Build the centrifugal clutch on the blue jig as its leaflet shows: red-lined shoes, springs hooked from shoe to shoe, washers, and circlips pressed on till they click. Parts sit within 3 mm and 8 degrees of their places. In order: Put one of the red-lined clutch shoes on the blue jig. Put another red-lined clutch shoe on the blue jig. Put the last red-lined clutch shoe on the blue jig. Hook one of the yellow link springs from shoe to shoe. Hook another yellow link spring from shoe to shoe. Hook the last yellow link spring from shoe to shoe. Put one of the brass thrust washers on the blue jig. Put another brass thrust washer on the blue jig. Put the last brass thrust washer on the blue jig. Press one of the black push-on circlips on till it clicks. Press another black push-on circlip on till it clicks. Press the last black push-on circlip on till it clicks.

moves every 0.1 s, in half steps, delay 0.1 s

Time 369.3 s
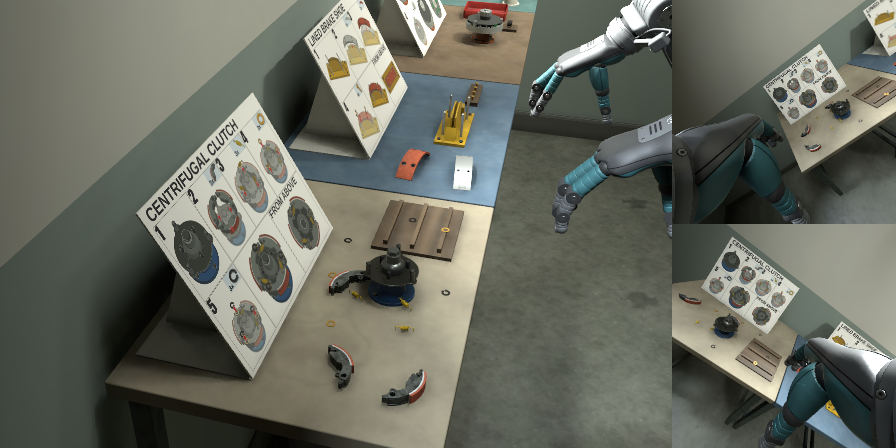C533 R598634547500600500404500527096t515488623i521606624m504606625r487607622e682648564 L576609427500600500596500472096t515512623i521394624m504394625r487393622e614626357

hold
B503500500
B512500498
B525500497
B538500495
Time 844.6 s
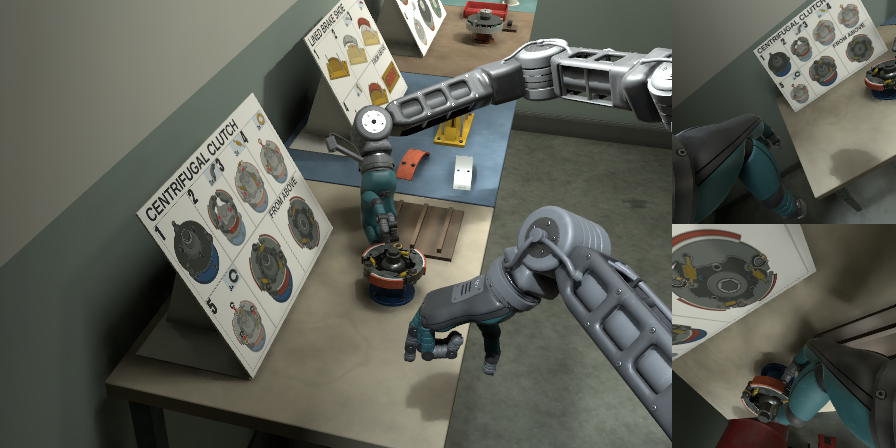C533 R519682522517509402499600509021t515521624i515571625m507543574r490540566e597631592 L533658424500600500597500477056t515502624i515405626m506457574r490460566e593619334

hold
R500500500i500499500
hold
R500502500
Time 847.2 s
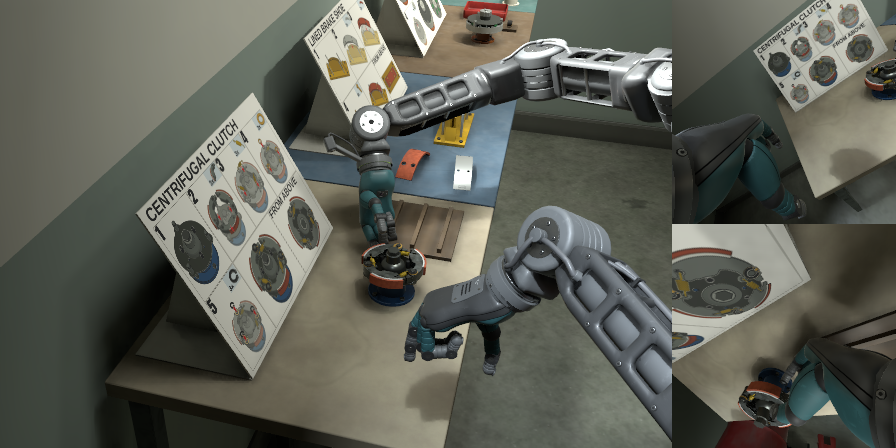C533 R518683524517509402499600509021t515522625i515571626m507543574r490540566e596631592 L533658424500600500597500477056t515502624i515405626m506456574r490460566e593619334

R500506506t500503500i500498500
R500506506t501506499i501495499m500500499r500500499
R500508504t500504500i500496500m500501500r501500500
R498508504t500504500
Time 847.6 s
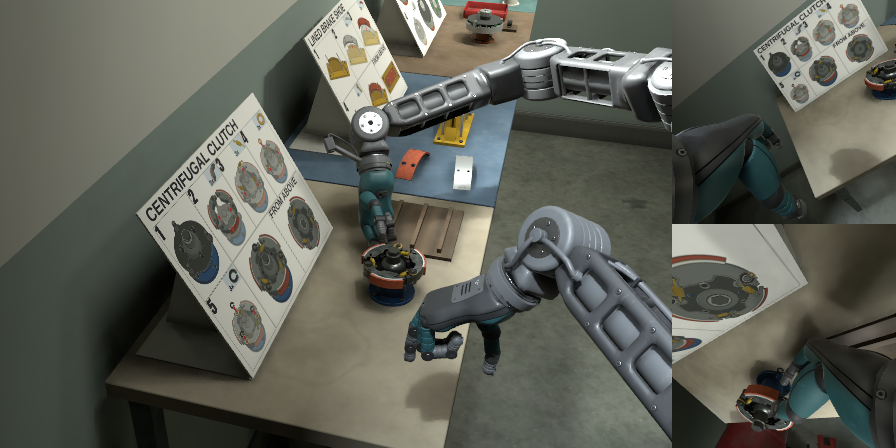C533 R518684526517509402499600509012t515528624i516566625m506543573r490540565e596631592 L533658424500600500597500477056t515502624i515405626m506457574r490460566e593619334

R498508500t499503501i499498501m500500501r500500501
R500506500t500503500i500495500
R500506500t500504500i500494500
Rt500505500i501494500
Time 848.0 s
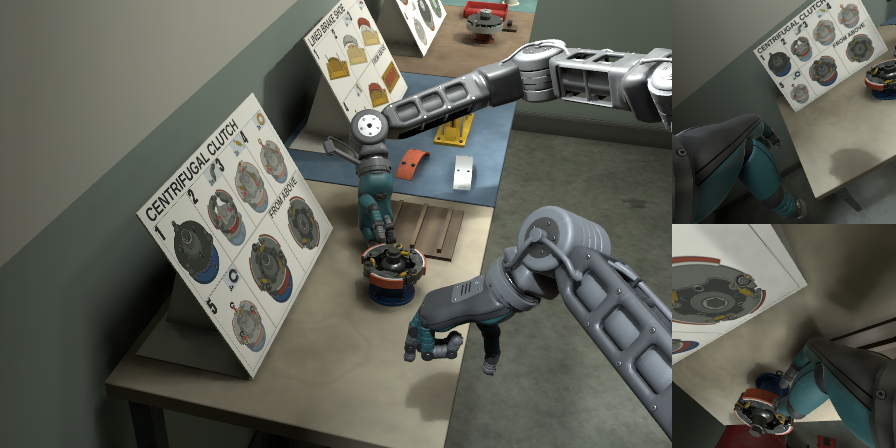C533 R518686526517509402499600509006t515531625i515561626m506544574r490540566e596632592 L533658424500600500597500477056t515502624i515405626m506457574r490460566e593619334

R500504500i501494500
Rt500505500i501494500
Rt500505500i501494500
Rt500505500
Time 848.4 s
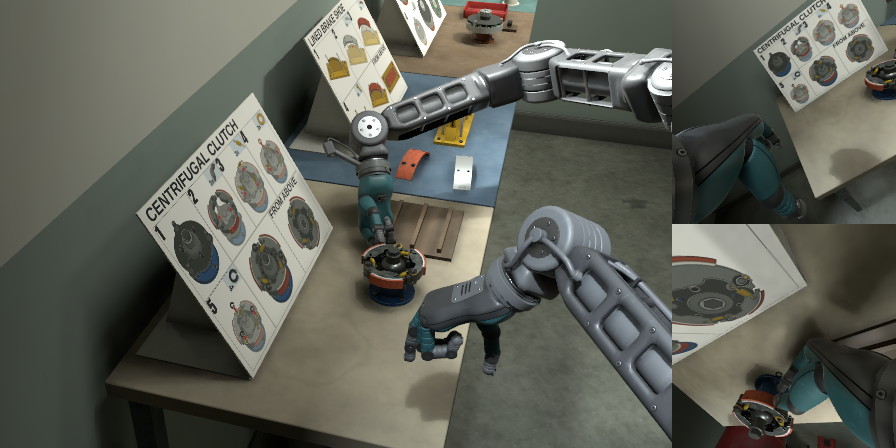C533 R518687526517509402499600509000t515537625i516554626m506544574r490540566e596632592 L533658424500600500597500477056t515502624i515405626m506457574r490460566e593619334

Rt500505500i500497499
Rt500504499i500495499
Rt500505498m500500498r500500498
hold
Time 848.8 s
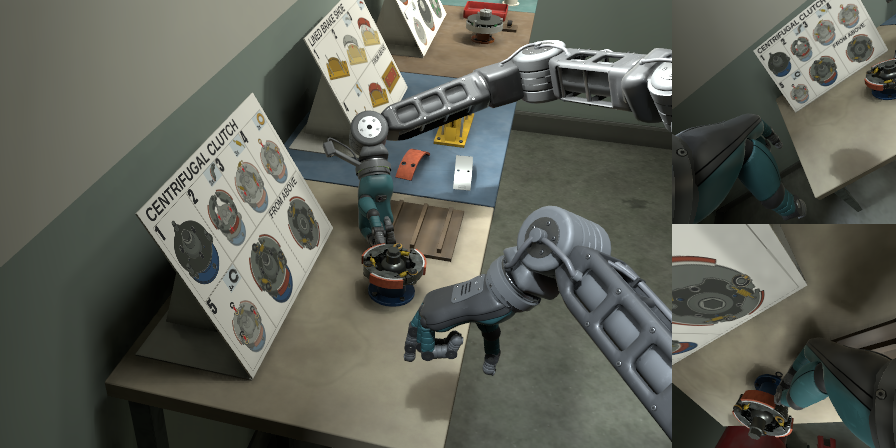C533 R518687526517509402499600509000t515539625i517551626m506544574r490540566e596632592 L533658424500600500597500477056t515502624i515405626m506456574r490460566e593619334

Rt501506498i501495498m500500497r500500497
Rm500500497r500500497
Rm500500497
Rr500501498
R500500500500500504500t500505499i501495499m500500498
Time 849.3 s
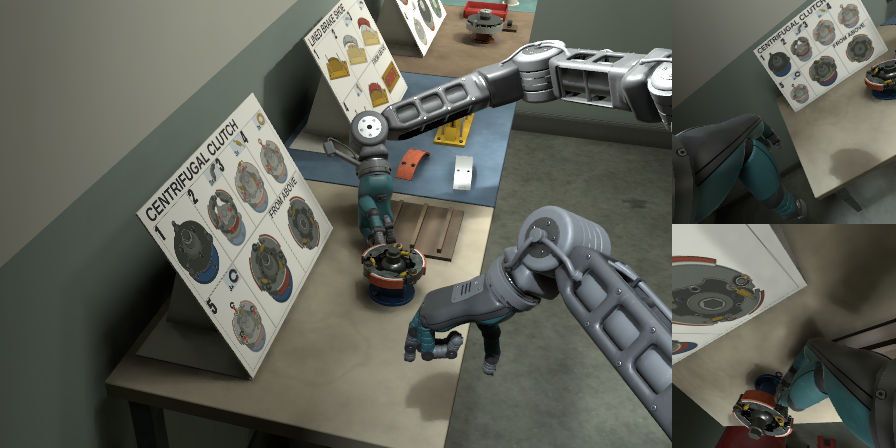C533 R518686526517509402499600509000t515540624i517551625m506544570r490541562e596632592 L533658424500600500597500477056t515502624i515405626m506457574r490460566e593619334

R500496502506498518500
R498492504511496534500t500504498
R496488506517492554500i501495498
R496486504520488567500
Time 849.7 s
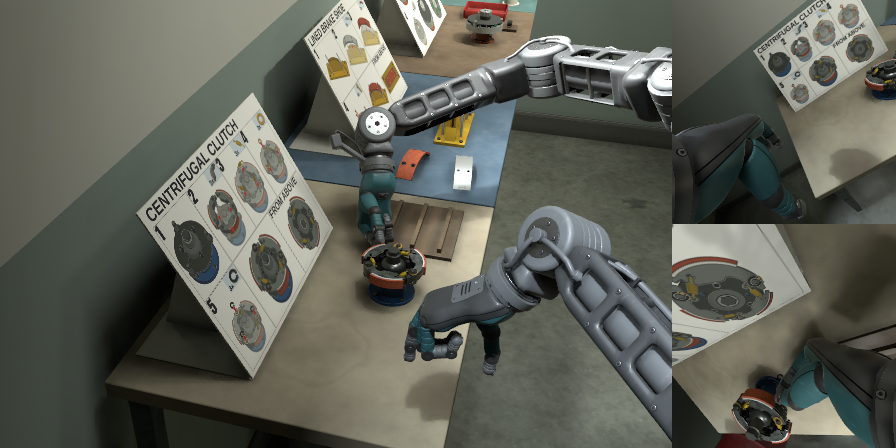C533 R517686526517517403482597513000t515540624i517551626m506544568r490542561e599630594 L533658424500600500597500477056t515502624i515405626m506457574r490460566e593619334

R496488502522484573500
R496490500524480573500i500496499
R496496496524474573500
R498500492524470571500r500500499
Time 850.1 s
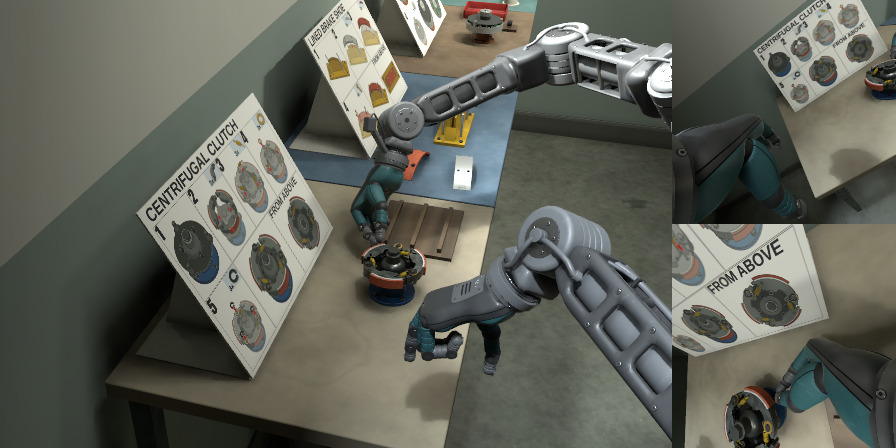C533 R516684527515541410434572522000t515540624i517552626m506544568r490542561e607626598 L533658424500600500597500477056t515502624i515405626m506457574r490460566e593619334

R500510488524468567500
R500514484526464565500t501504499i501497499
R499520480526460563500
R499520478526456561500
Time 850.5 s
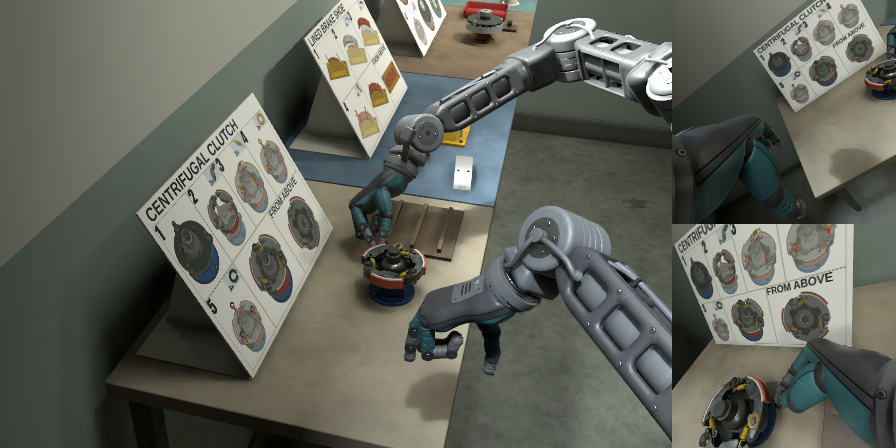C533 R516687525511563423405529510000t515539624i517550625m506544568r490542560e611624600 L533658424500600500597500477056t515502624i515405626m506457574r490460566e593619334

R501520478527454555500t500504498
R500518482527456549500t500504499i500499500m500500501r500500501
R500516484521462539500e490508496
R500512488515472526500t500504498i500499499e490506496
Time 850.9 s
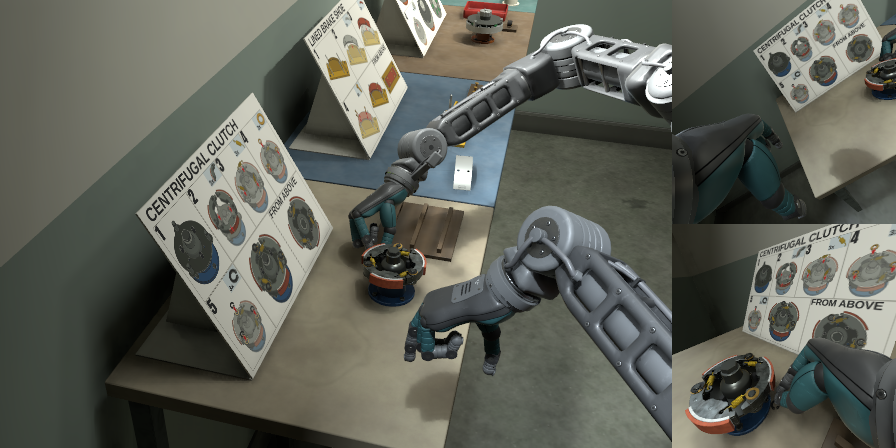C533 R516692521506579439402493481000t515539624i517550625m506544569r490542561e611627599 L533658424500600500597500477056t515502624i515405626m506457574r490460566e593619334

R498506496508484514500
Rm500500499
hold
R500498498500500500500r500500499
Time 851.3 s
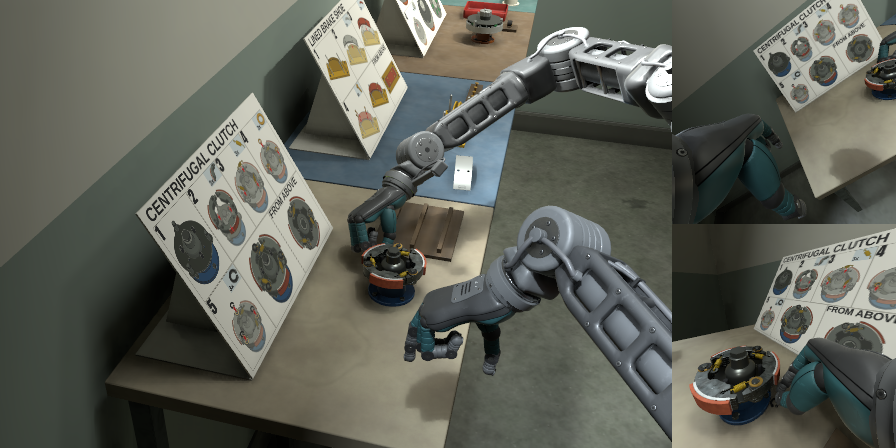C533 R515693521505582444406486470000t515540623i517551625m506544569r490542561e609628598 L533658424500600500597500477056t515502624i515405626m506457574r490460566e593619334

hold
Rt500498501i500502501m500500506r500499505
R502502500t500499501
R504506496
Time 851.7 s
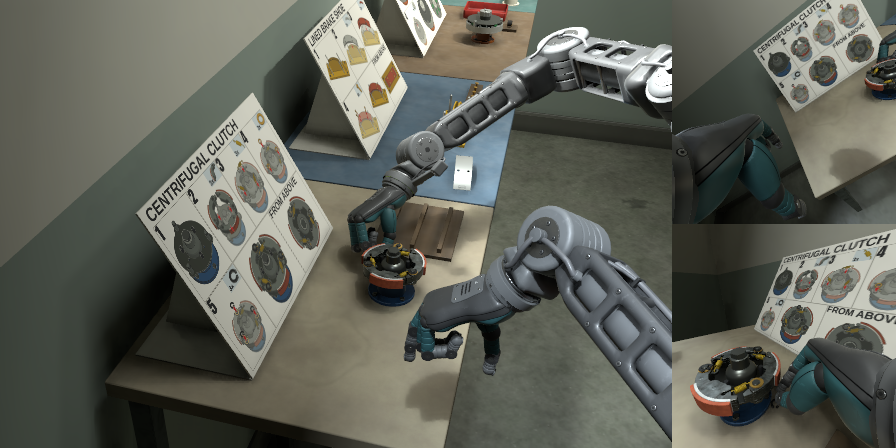C533 R515693520505583444406486470000t514539624i517553626m506543571r490541563e609628598 L533658424500600500597500477056t515502624i515405626m506456574r490460566e593619334

R504510490t500501501i500499500
R504510490t501502500
R502510494t501503500i500498499
R500508498t500503498i500494498
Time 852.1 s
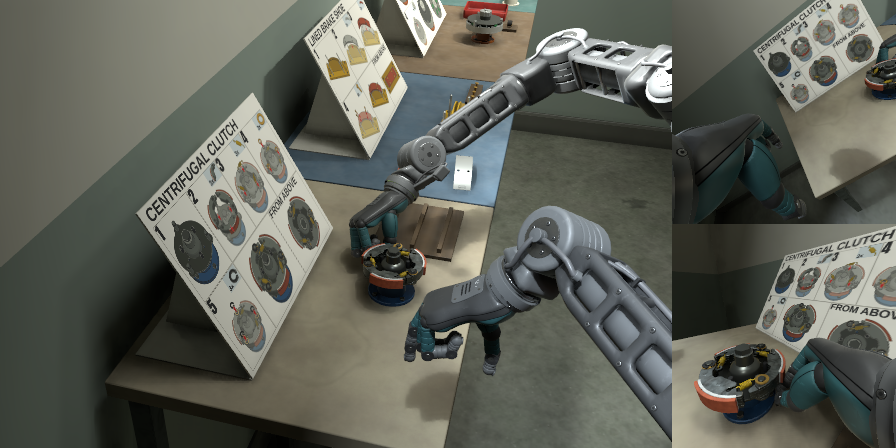C533 R516695519505582444406486470000t515539624i517553626m506544574r490541566e609629598 L533658424500600500597500477056t515502624i515405626m506457574r490460566e593619334

R500508500t500507497i501490496m500500498r500500498
Rt500511496i502487495m500500497r500500497
Rm500500497r500500497
Ri502490496m500500497r500500497
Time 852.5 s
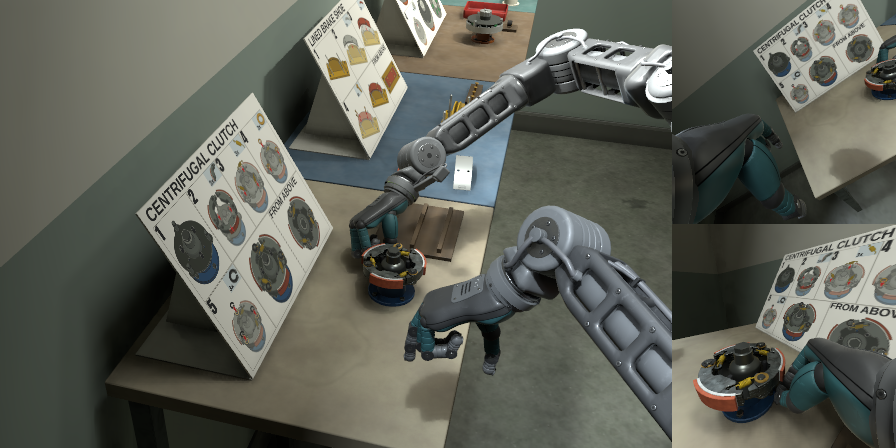C533 R516695519505582444406486470000t516540624i517550625m506544572r490541564e609629598 L533658424500600500597500477056t515502624i515405626m506456574r490460566e593619334

Rt500510496m500500497r500500497
Rm500500497r500500497
Rt499509496i501491496m500500497r500501497
Rt499501499i500499499m500500497r500501497
Rm500500497
Rt499503499i501497499m500500499r500500501
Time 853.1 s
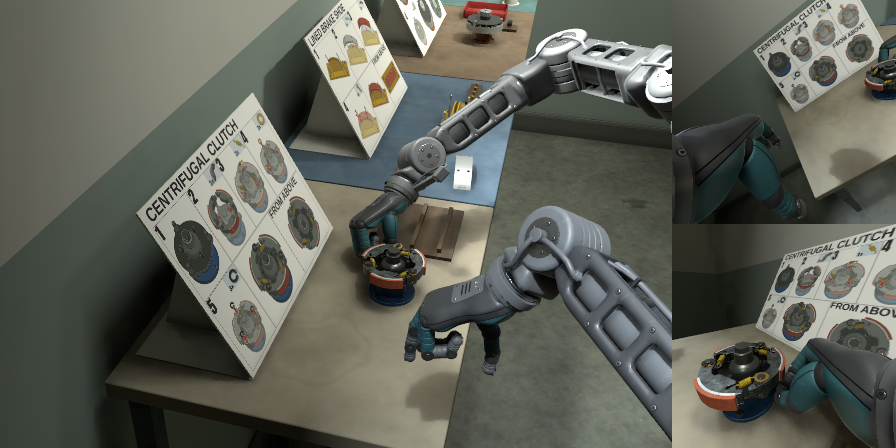C533 R516695519505582444406486470000t516540623i518550625m506544567r490541558e609629598 L533658424500600500597500477056t515502624i515405626m506457574r490460566e593619334

R500504500t499508497i501492497r500500501
R500502502t499509497i501490497m500501499r500501499
R498502502i501491497m500501498
R496500506t499504498i501495498m500501497r500501497
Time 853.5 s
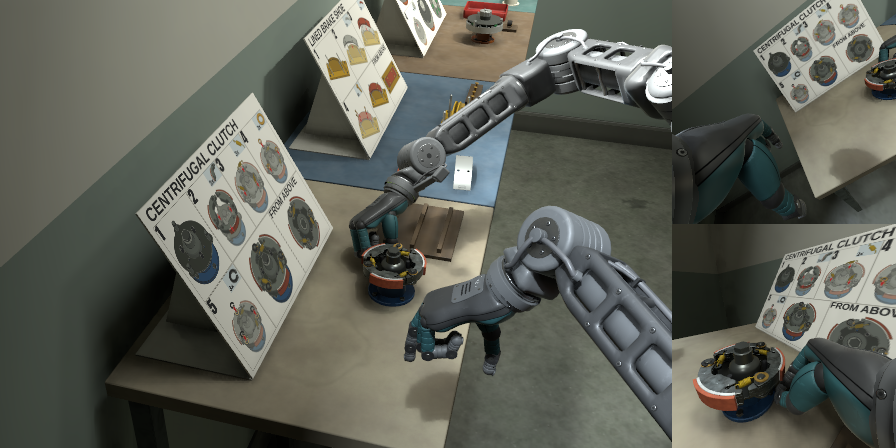C533 R516695519505582444406486470000t516540623i518550625m506544565r490542558e609629598 L533658424500600500597500477056t515502624i515405626m506456574r490460566e593619334

R494500508t499500499i500499499m500500499r500500499
R494502508m500499502r500499502
R494502506i499500500m500499504r500499503
R494500506t499503499i500497499r500499503
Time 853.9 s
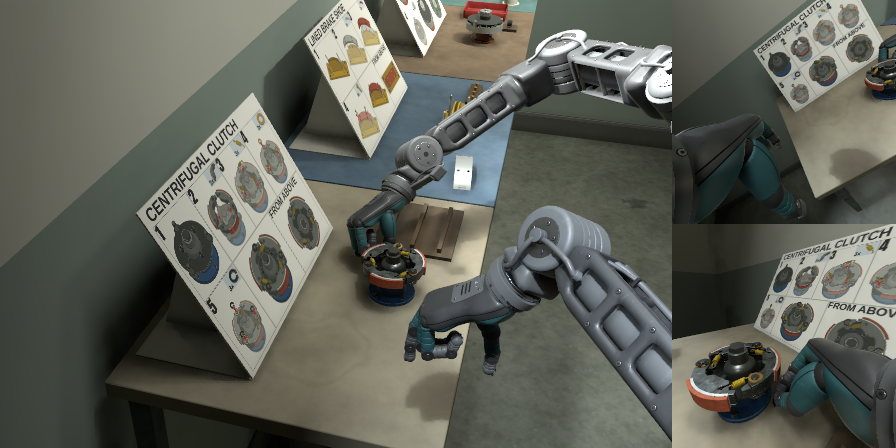C533 R515695520505582444406486470000t516539623i518551625m506544564r490542557e609630598 L533658424500600500597500477056t515502624i515405626m506457574r490460566e593619334

Rt499507498i501493497r500500501
R498500502t500508497i502491496m500501499r500501499
Rt499501500i500499500m500500497r500501498
Rt499500500m500500499r500500499
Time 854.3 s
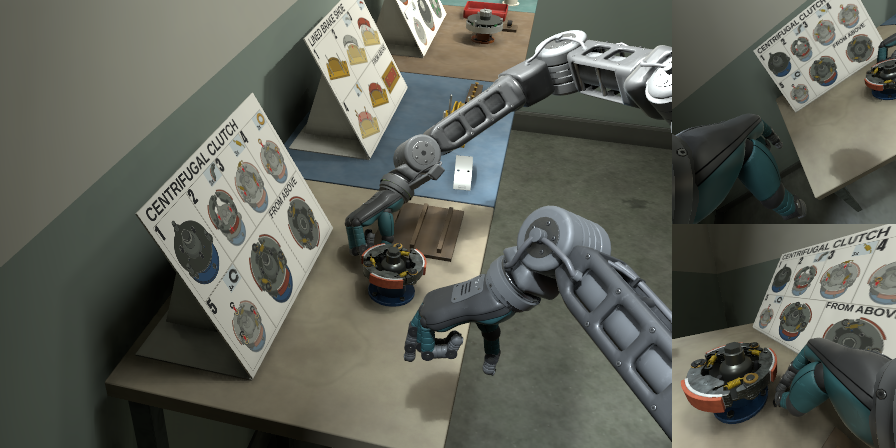C533 R514695521505583444406486470000t516540622i519550625m506544566r490542558e608630598 L533658424500600500597500477056t515502624i515405626m506456574r490460566e593619334

Ri499499500m500500501r500499501
Rm500500502r500499502
Rm500500502
Rr500500501
Rm500500501r500500501
Rt500503499i501496498m500500501
R500502500t500507498i501492497m500500499r500500499
Rt500505499i501494498m500500497r500501497
Rt500501500i500499500r500501498
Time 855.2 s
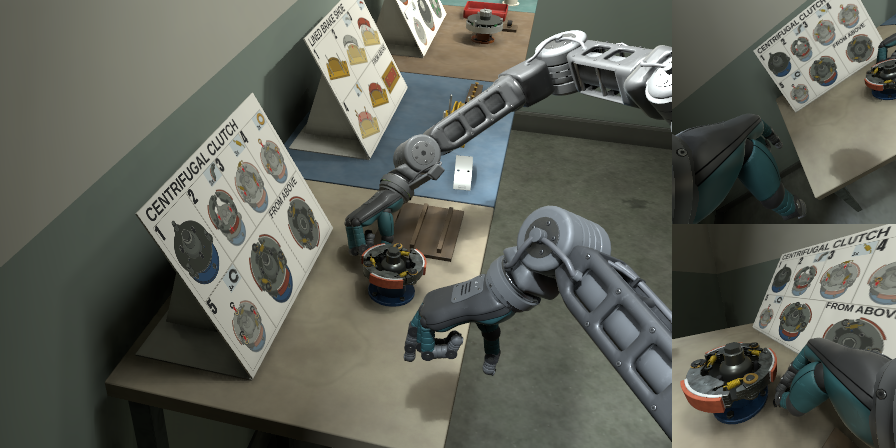C533 R514695521505583444406486470000t515540622i518550625m506544567r490541560e608630598 L533658424500600500597500477056t515502624i515405626m506457574r490460566e593619334

Rm501500500r500501500
Rt499500500m500500502r500499502
Rt500504499i501494498
R502504498t500508497i501491496m499500500r500500499
Ri501491496m500500498r500501498
R504506498t500507497m500500497r500501498
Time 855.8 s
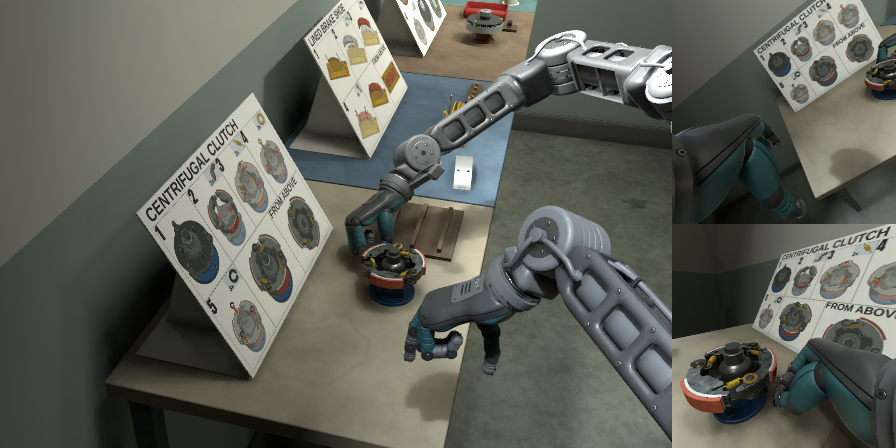C533 R514695521505583444406486470000t516540622i519550625m506544567r490542559e608630598 L533658424500600500597500477056t515502624i515405626m506457574r490460566e593619334

Rt499499500i499500500m500500497r500501498
R500504498m500501500r500500499
R498504500m500500502r500499502
R494504502t500503499i501495498m500500503
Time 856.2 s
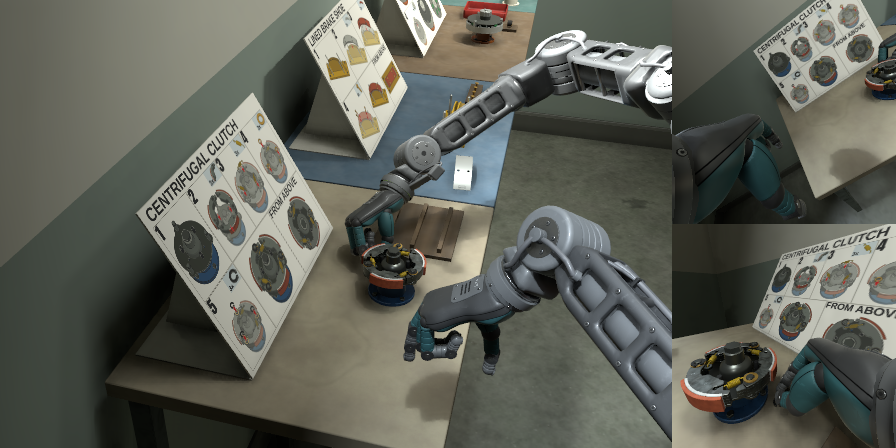C533 R514695521505583444406486470000t516540622i518552625m506545564r490543557e608630598 L533658424500600500597500477056t515502624i515405626m506457574r490460566e593619334

R490504504t500507497i502491496m500500501r500500501
R486504506t499507497m500500499r500501499
R484504506m500500497r500501498
R486502508t498498500i498500500r500501498
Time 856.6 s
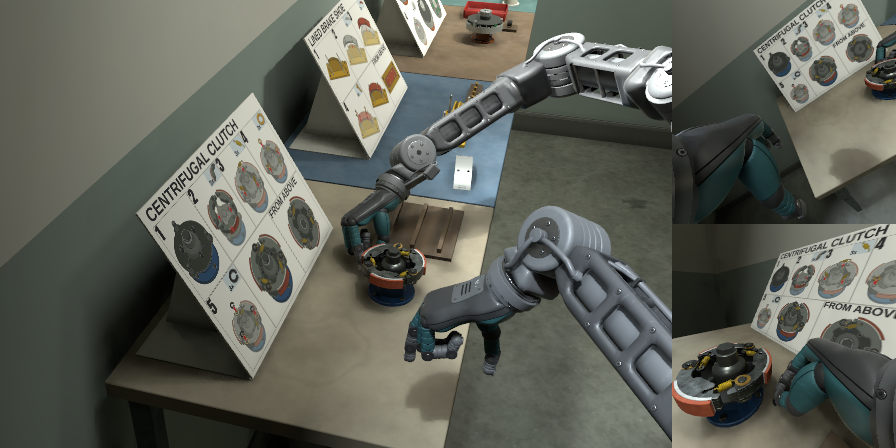C533 R512696522505582444406486470000t517541622i520550625m506544565r490542558e607631597 L533658424500600500597500477056t515502624i515405626m506457574r490460566e593619334

R486502508m501500500r500499500
R484502508m500500502r500499502
R484502508t498503499i500495498m500500503
R484502508t499507498i502492497m500500501r500500501
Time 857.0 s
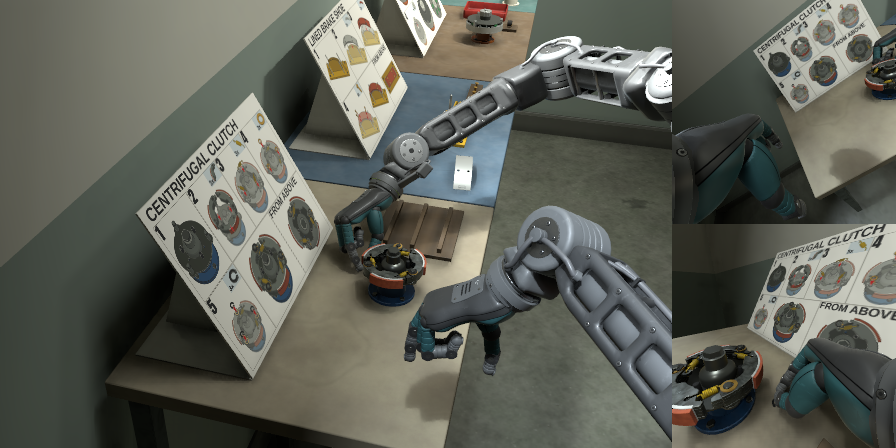C533 R509696523505582444406486470000t517539622i518552625m507544565r490542558e606632596 L533658424500600500597500477056t515502624i515405626m506457574r490460566e593619334

R484502508m500500499r500501499
R484502508i501493497m500500498r500501498
R488502506t498498500i498501500m500500497r500501498
R490502504m499500500r500499500
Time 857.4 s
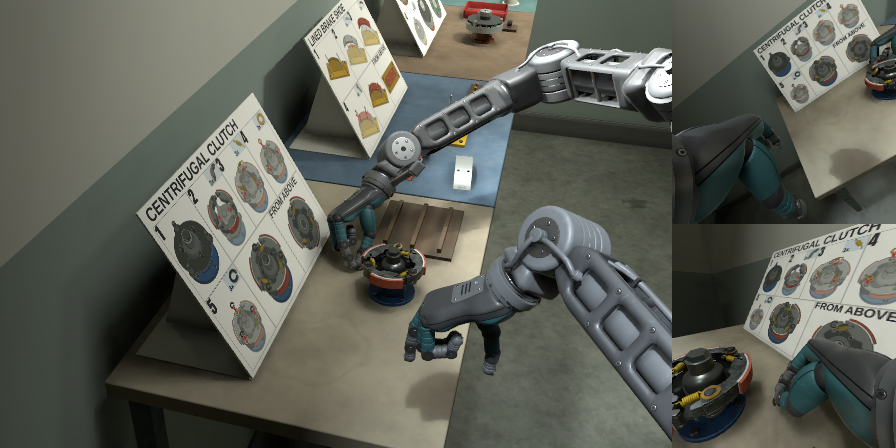C533 R506696525505582444406486470000t517540622i520550625m507544564r490543557e604633595 L533658424500600500597500477056t515502624i515405626m506457574r490460566e593619334

R494502504m500500502r500499502
Rt498503499i501495498m500500503
Rt498507498i501491497m500500501r500500501
Ri501492497m500500499r500501499
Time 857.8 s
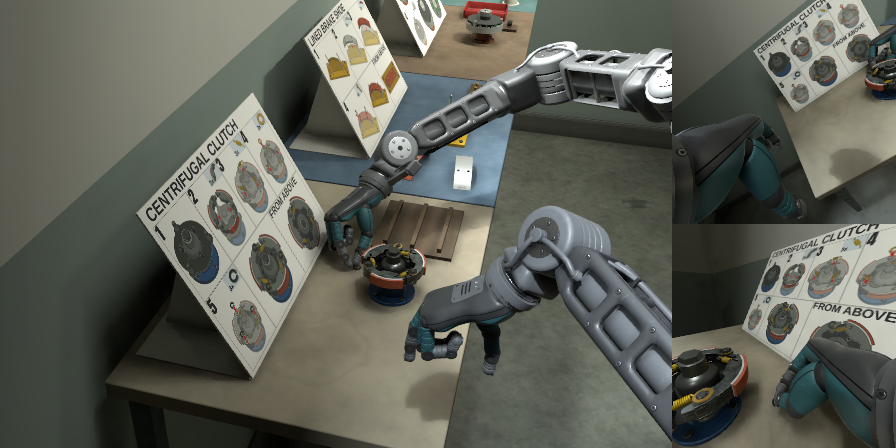C533 R505696525505582444406486470000t517539621i519551625m506544566r490542559e604634595 L533658424500600500597500477056t515502624i515405626m506457574r490460566e593619334

Rm500500498r500501498
Rt498499501i500501501m500501497r500501498
Rm501500500r500499500
Rt498500500i500499500m500500502r500499502
R498502500t498504498i500493497m500499503
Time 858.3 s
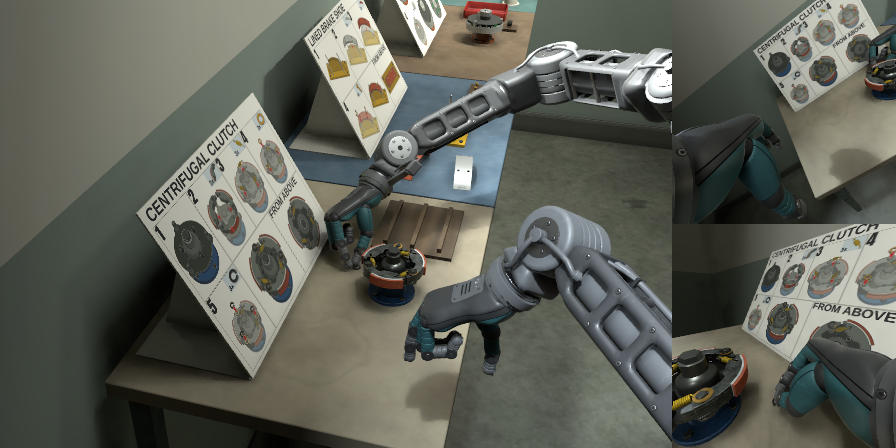C533 R505696525505582444406486470000t517540622i519552626m506545563r490543557e604634595 L533658424500600500597500477056t515502624i515405626m506457574r490460566e593619334

R496502500t498506497i501491496m499500500r500501500
R494502502m500500498r500501498
R492502502t498504499i500495498
R494500502t498498501i499501500
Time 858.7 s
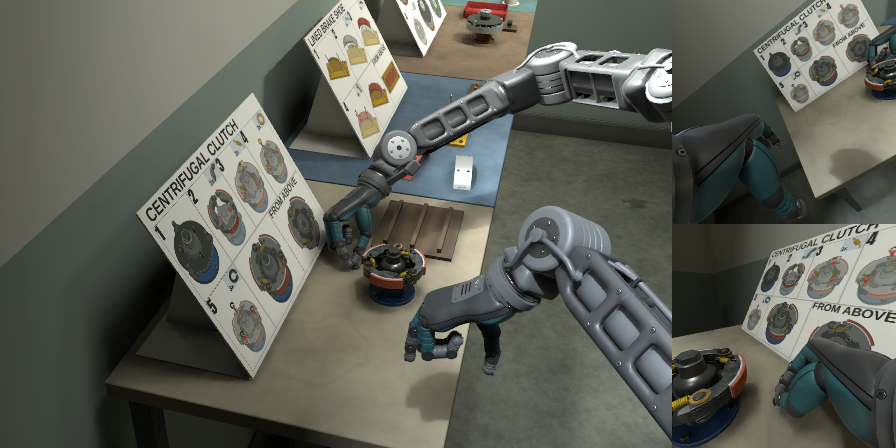C533 R504696525505583444406486470000t517540621i520550625m506544565r490543558e603634595 L533658424500600500597500477056t515502624i515405626m506456574r490460566e593619334

R496498500m500500501r500499501
R498496500t498501499i500498499m500500503r500499502
R500496500t499506498i501492497m500500502
R502492500t500505498i501493498
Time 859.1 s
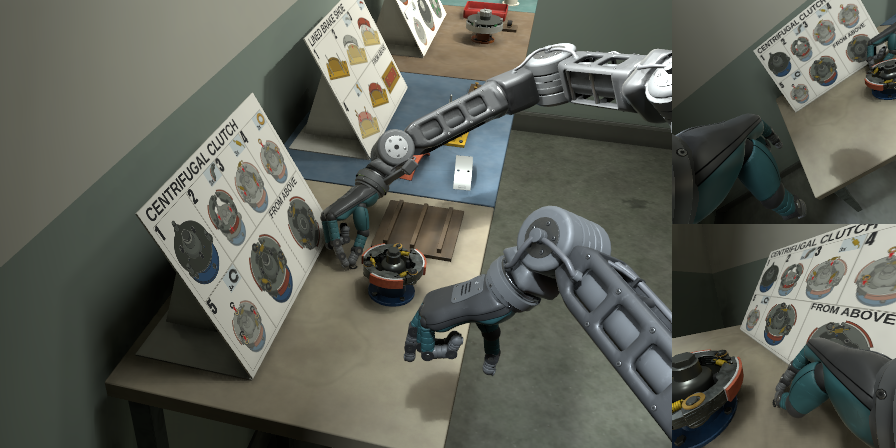C533 R503696526505583444406486470000t516539622i519552625m506544565r490542558e603635594 L533658424500600500597500477056t515502624i515405626m506457574r490460566e593619334

R502484498502500500500t499495501i499503501m500499502r500499502
R504470500504500500500t499482502i498518503m500500506r500499505
R512452502510498500500t499477502i497527502m500499508r500499506
R524434501518498500500t500483501i497521500m500500506r500499505
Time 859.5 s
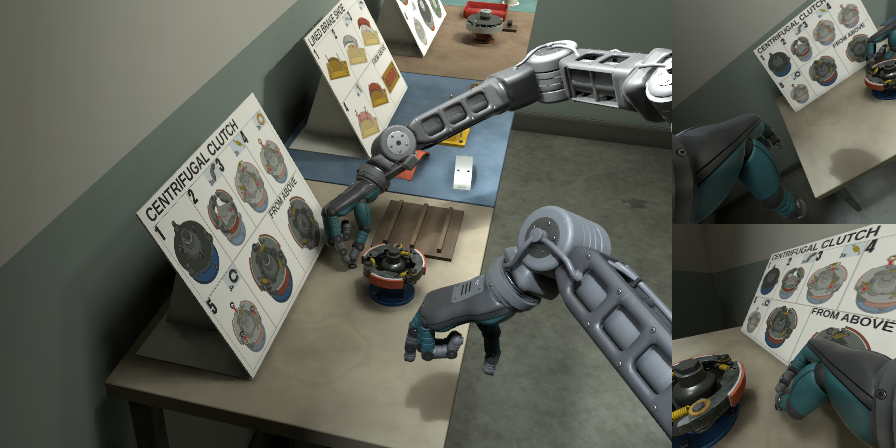C533 R504692526505583445406486470000t515535622i519555626m506544568r490541561e603633595 L533658424500600500597500477056t515502624i515405626m506457574r490460566e593619334

R534424497524496501500i497510499
R544432491528496501500t500499501i498501499
R554452481528496501500r500500501
R563476470528496499500t500502500i500498499
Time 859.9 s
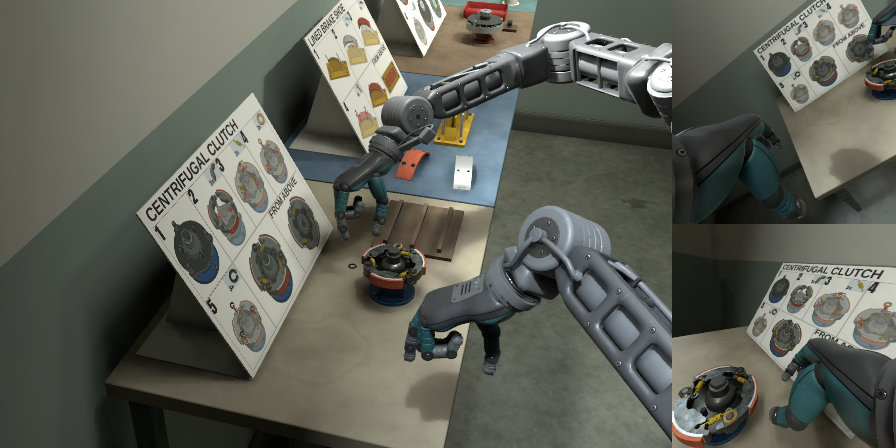C533 R510678526506591459406490466027t514518623i515576626m506543574r490540566e608624599 L533658424500600500597500477056t515502624i515405626m506457574r490460566e593619334

R565492464528496499500
R561498464526496501500t500501500
R551500469520496501500t500501500
R537500479514496498500
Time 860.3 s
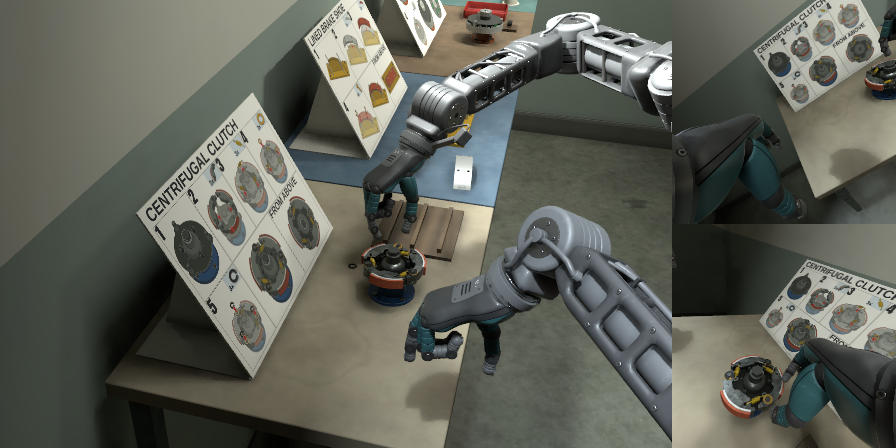C533 R523675520506597477407497463024t515520624i515573625m506544574r490540566e611621600 L533658424500600500597500477056t515502624i515405626m506456574r490460566e593619334

R516500490508498498500i500499500
R504500496
hold
hold
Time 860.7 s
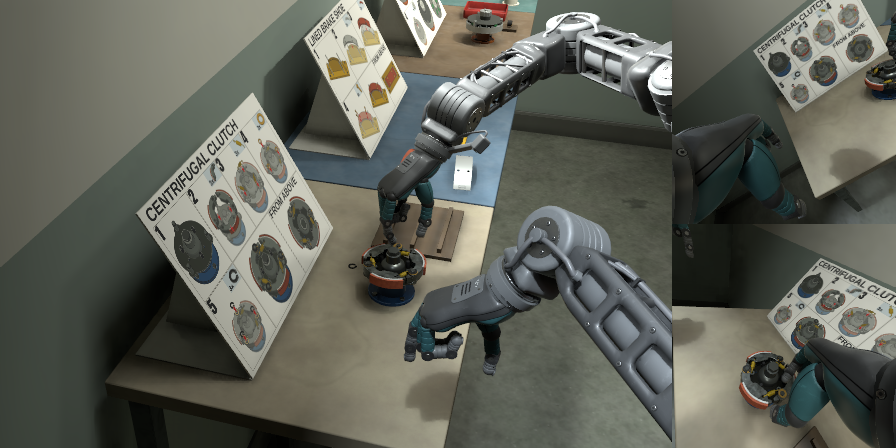C533 R528675517507599484408500461023t515520624i515573625m506544574r490540566e610621600 L533658424500600500597500477056t515502624i515405626m506456574r490460566e593619334

R502508502
R504516502
R504518502
R502514502
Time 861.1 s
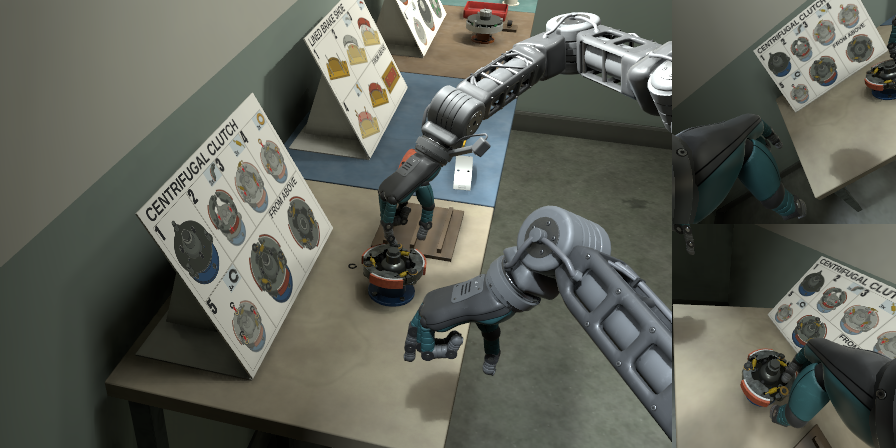C533 R528677517507598484408500461023t515520624i515573625m506544574r490540566e611621600 L533658424500600500597500477056t515502624i515405626m506457574r490460566e593619334

R502508504
R504504504
R506502504
R506500504
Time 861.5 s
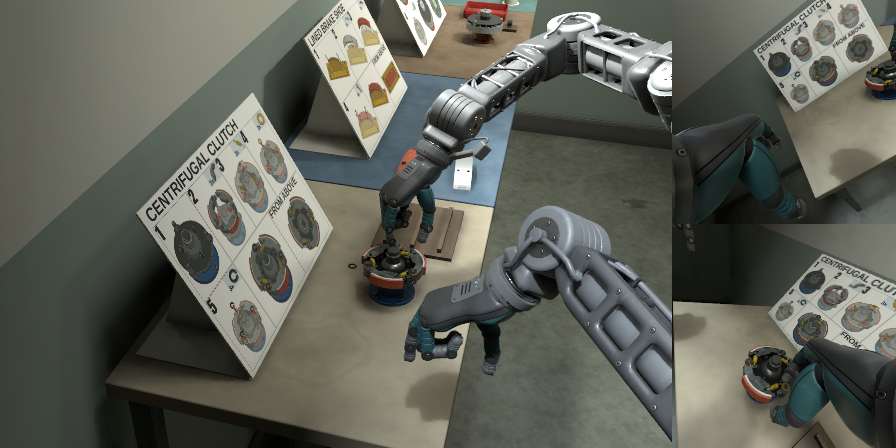C533 R529679518507598484408500461023t515520624i515573625m506544574r490540566e611621600 L533658424500600500597500477056t515502624i515405626m506457574r490460566e593619334

hold
Rt500501501
Ri499499500
hold
Ri499498500
hold
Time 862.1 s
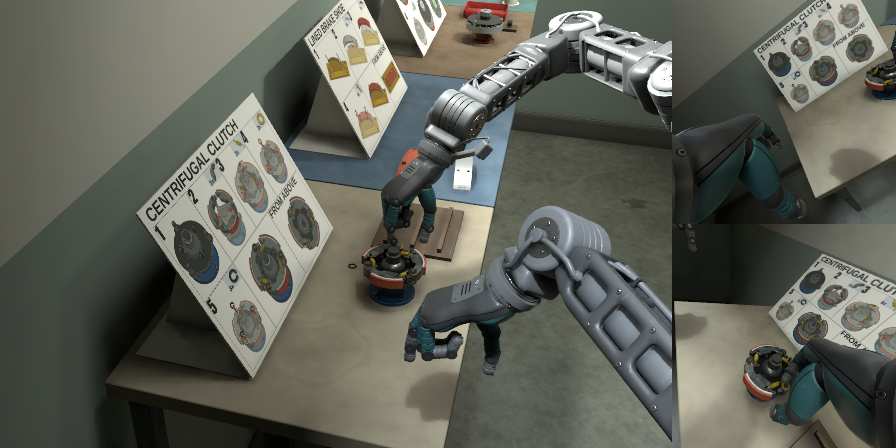C533 R530679518507598484408500461022t515521625i515573626m506544574r490540566e612620600 L533658424500600500597500477056t515502624i515405626m506456574r490460566e593619334

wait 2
R498494500
R496486500i500498499
R492472508500498500500
R488466514502492502500i500501500
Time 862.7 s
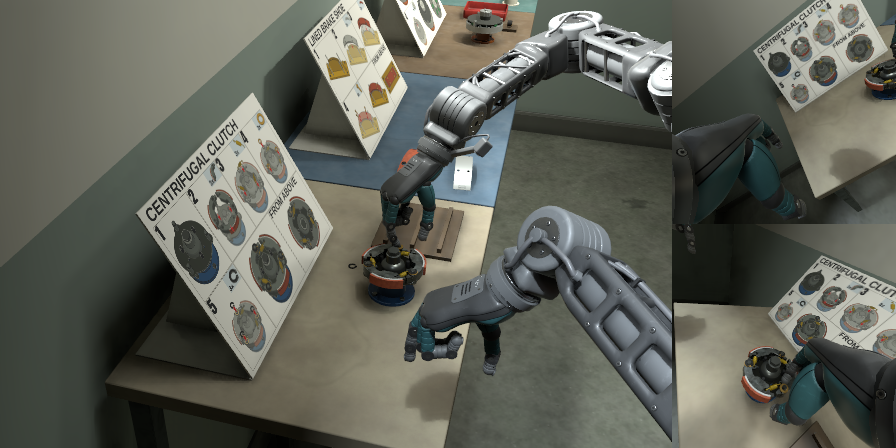C533 R529677518507598484408500461021t515521625i515571625m506544574r490540566e612620600 L533658424500600500597500477056t515502624i515405626m506457574r490460566e593619334

R472472519504472506500
R456484519506452510500
R442494519508436512500e456514485
R438498518510428514500
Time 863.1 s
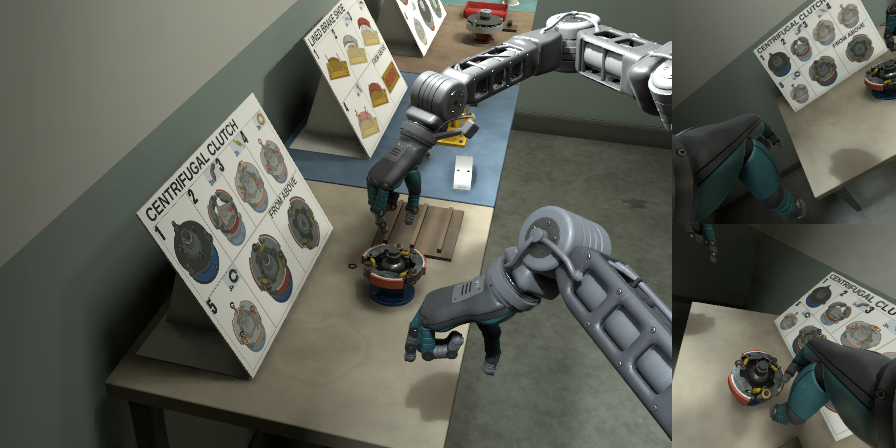C533 R522672522505599489420498440022t515521625i515572625m506544574r490540566e610620600 L533658424500600500597500477056t515502624i515405626m506456574r490460566e593619334

R440500518512428512500
R446502517512434510500
R458502511508448506500
R470502509506462504500
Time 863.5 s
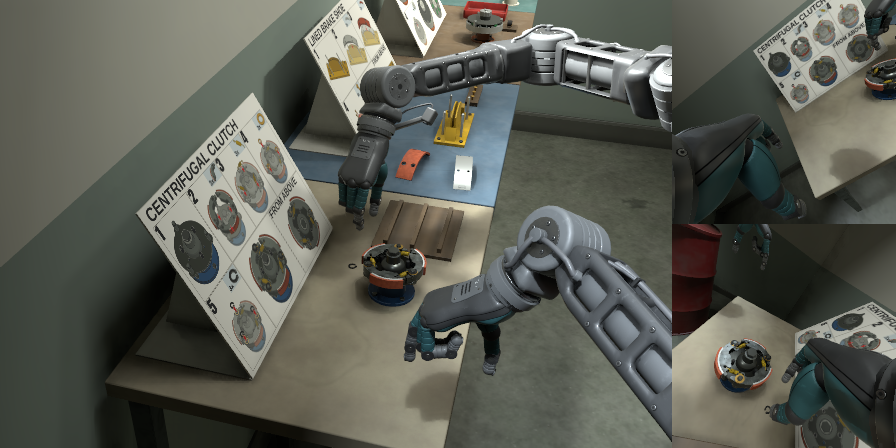C533 R510672526501600498457498410022t515521625i515572625m506544574r490540566e597625594 L533658424500600500597500477056t515502624i515405626m506456574r490460566e593619334

R484502506504480502500
hold
hold
hold
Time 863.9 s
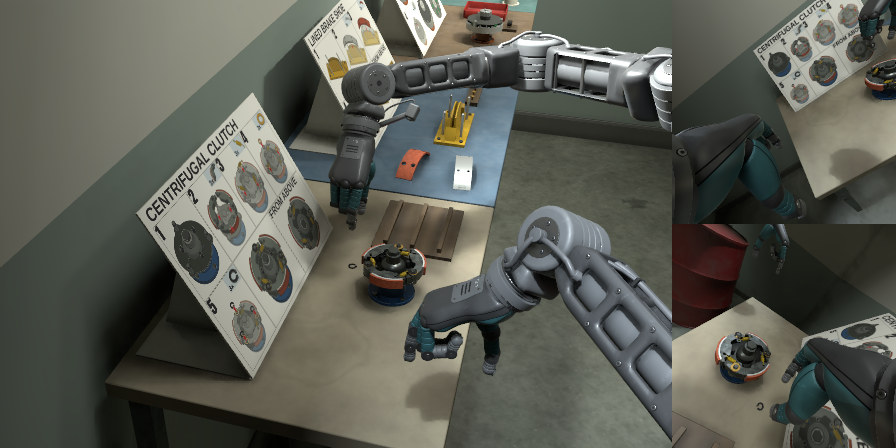C533 R507673527500600500469500405022t515521625i515572625m506544574r490540566e592627590 L533658424500600500597500477056t515502624i515405626m506456574r490460566e593619334

Rt500499500i500501500
Rt500493501i500509502
Rt500482501i500519501
Rt500473499i500527498
Rt501474497i501523496
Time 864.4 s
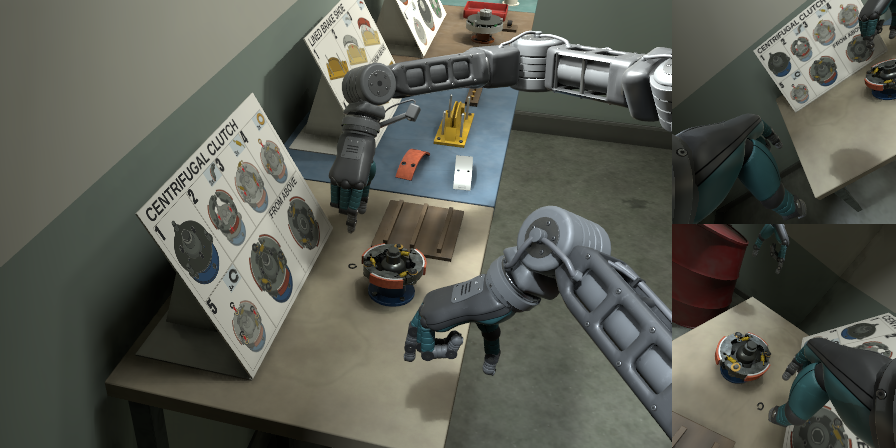C533 R507673527500600500469500405034t515514626i515582627m506544574r490540566e592627590 L533658424500600500597500477056t515502624i515405626m506457574r490460566e593619334

hold
Ri500506499
hold
Rt500499500
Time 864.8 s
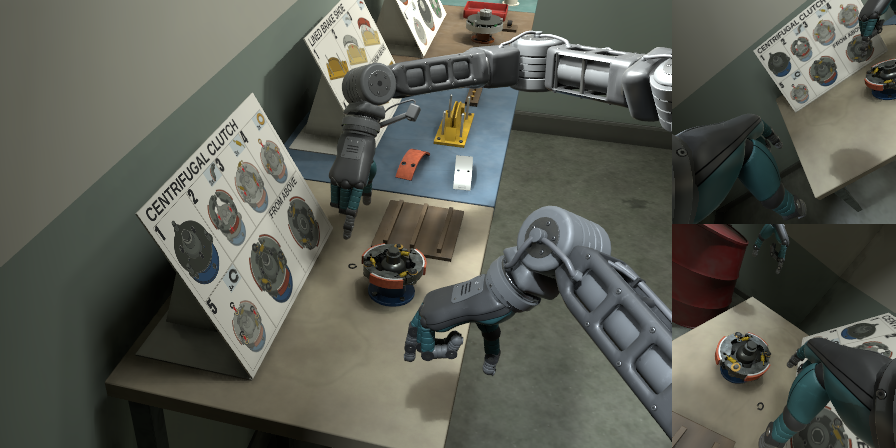C533 R507673527500600500469500405071t515489623i515605623m506544574r490540566e592627591 L533658424500600500597500477056t515502624i515405626m506457574r490460566e593619334

hold
hold
R494522502500494500500t500512502i500494502
R486546502500486500500t500516501i500489502
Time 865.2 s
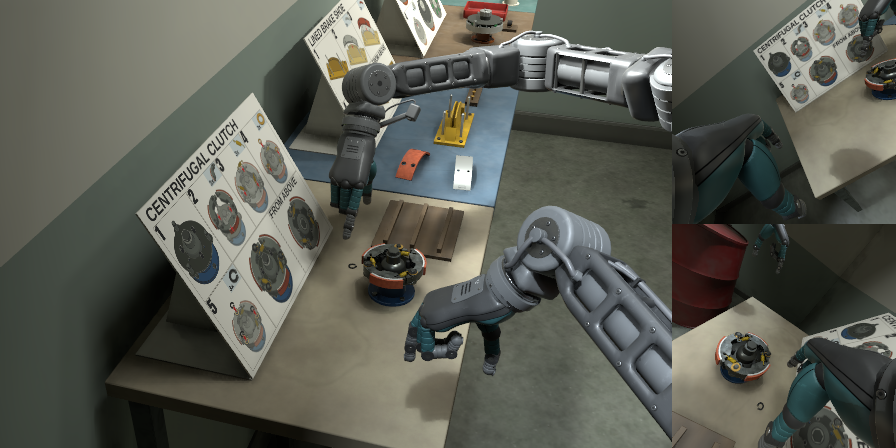C533 R507673527500600500469500405072t515488623i515606624m506544574r490540566e592627591 L533658424500600500597500477056t515502624i515405626m506457574r490460566e593619334

R480568499500480500500t500514499i500488501
R476576499502478502500t500510494i500489497
R478570499502482502500t500511487i500490491
R486552500500488500500t501511484i501487482e479514479
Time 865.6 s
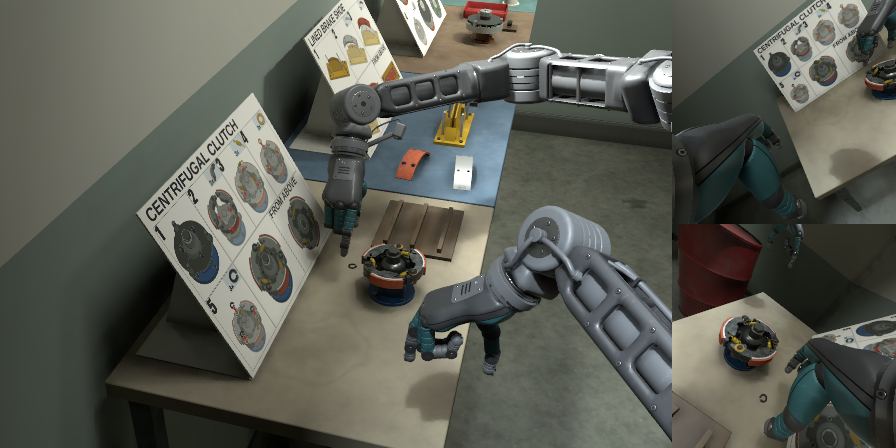C533 R504685527500600500481500402047t515505623i515591625m506544574r490540566e587632586 L533658424500600500597500477056t515502624i515405626m506457574r490460566e593619334

R492526502500494500500t501511488i501489486
Rt501512494i501490492
Rt501510498i501490498
Rt501510499i502489499
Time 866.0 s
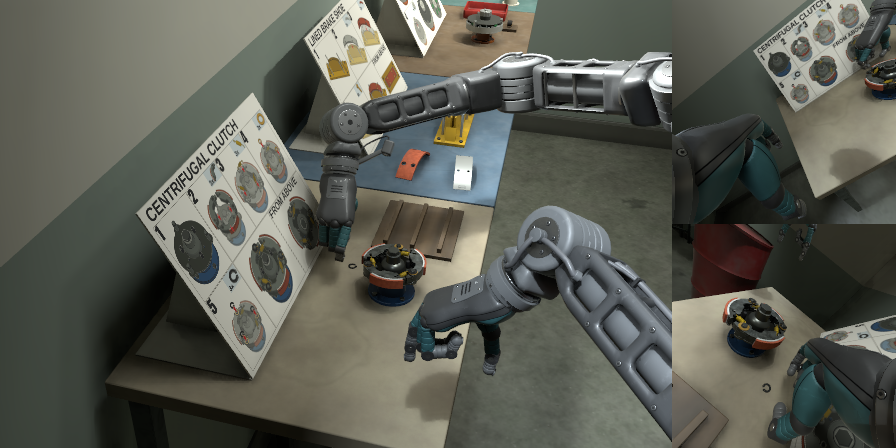C533 R501692528500600500486500401025t517520607i516576608m506544574r490540566e584634583 L533658424500600500597500477056t515502624i515405626m506457574r490460566e593619334

Rt500502499i501496498m500500499r500500499
Rt500498500i501496500m499500500r500500499
Rt500499500i500496500
Rt500505498i501488497m500500498r500500498
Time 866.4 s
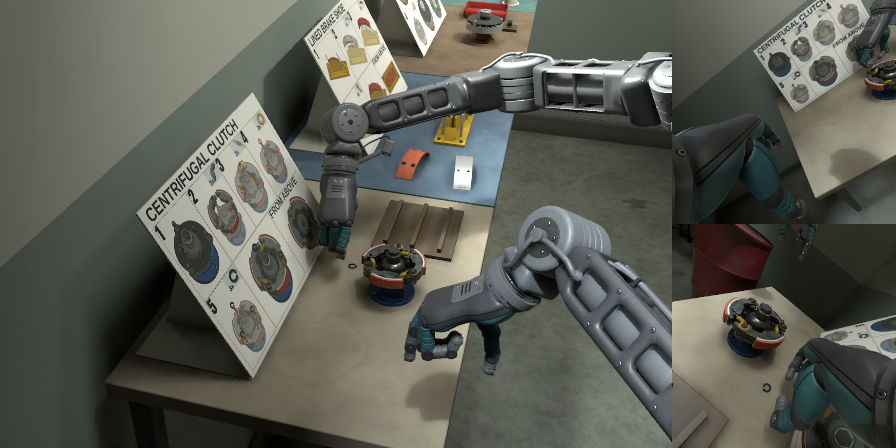C533 R502692528500600500486500401014t517526606i518567607m506544574r490540566e584634583 L533658424500600500597500477056t515502624i515405626m506456574r490460566e593619334

Rt500504500i500499500m501500500r500500501
Rt500505499i500496499m501500500r500501500
Rt500500501i499505502m500500502r500500501
Rr500500501
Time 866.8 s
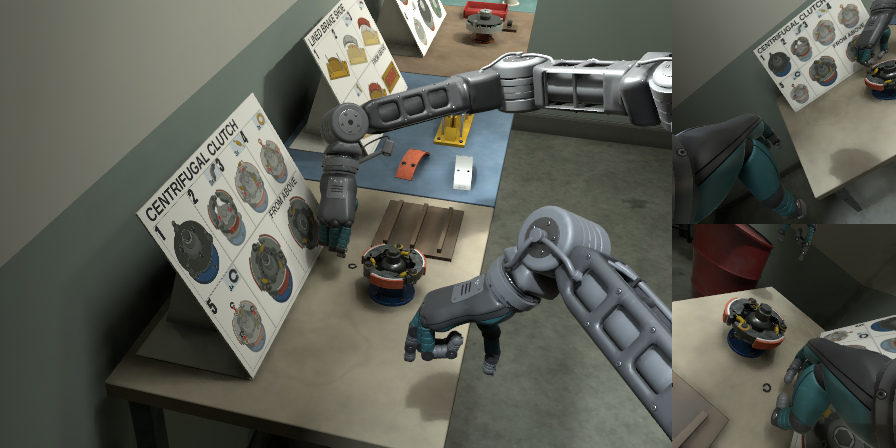C533 R502692528500600500486500401007t517530606i518561607m507543573r490540565e584634583 L533658424500600500597500477056t515502624i515405626m506456574r490460566e593619334

R502502498
R508510494
R518522490
R520528491
